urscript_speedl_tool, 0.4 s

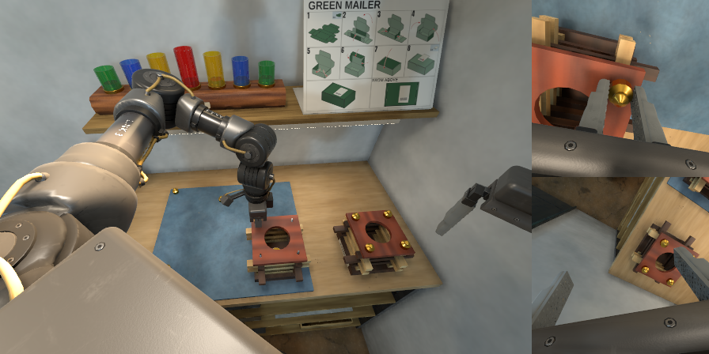R 319 294 137, 0 100 0, -73 0 68, 110. L -25 588 383, 0 100 0, -9 0 100, 25. Base. Head 32 46. Camera 762, 0 72 70, 100 0 0

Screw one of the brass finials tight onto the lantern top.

speedl(in_tool([0.000, 0.000, 0.000, 0.00, 0.00, 0.00]), a=5) # right
rq_move(0) # right
speedl(in_tool([0.000, 0.000, 0.006, 0.00, 0.00, 0.00]), a=5) # left
rq_move(219) # left
set_base([0.000, 0.000, 0.000])
set_head([0.00, 0.00])
